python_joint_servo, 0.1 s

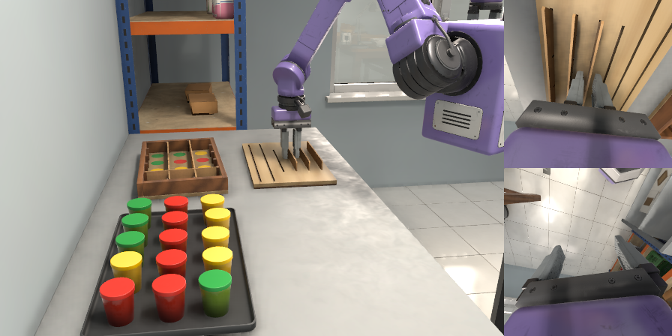R joints 169 -20 -41 109 50 -91 -19, 383 -398 301, 0 0 -100, 0 100 0, 94. L joints 147 -8 -13 121 36 -35 -48, 422 300 31, -1 0 -100, 44 90 -1, 20. Torso joints 675. Base. Camera -525 1014 425, 79 -50 -35, -53 -85 -1
right.servo_j([2.954, -0.343, -0.724, 1.909, 0.865, -1.593, -0.331])
right.gripper.move(0.094)
left.servo_j([2.562, -0.132, -0.225, 2.114, 0.633, -0.619, -0.832])
left.gripper.move(0.020)
torso.move(0.675)
base.move(0.000, 0.000, 0.000)

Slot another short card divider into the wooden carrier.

left.servo_j([2.556, -0.129, -0.224, 2.113, 0.632, -0.610, -0.835])
